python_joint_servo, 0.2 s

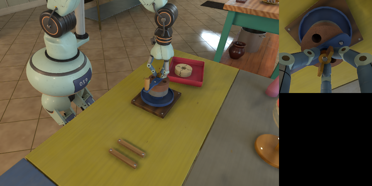R joints -5 22 104 -1 46 -13, 464 43 155, -1 0 -100, 95 31 0, 20, tips 0 -19 147, 16 8 146, -14 10 145. Torso joints 269. Base. Camera 679 -655 638, -31 70 -64, 90 43 3
arm.servo_j([-0.087, 0.381, 1.815, -0.011, 0.808, -0.226])
arm.gripper.move(0.020)
arm.move_thumb(0.000, -0.019, 0.147)
arm.move_index(0.016, 0.008, 0.146)
arm.move_middle(-0.014, 0.010, 0.145)
torso.move(0.269)
base.move(0.000, 0.000, 0.000)

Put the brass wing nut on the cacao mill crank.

arm.servo_j([-0.092, 0.386, 1.807, -0.012, 0.812, -0.218])
arm.gripper.move(0.050)
arm.move_thumb(0.000, -0.038, 0.147)
arm.move_index(0.032, 0.018, 0.147)
arm.move_middle(-0.032, 0.019, 0.146)
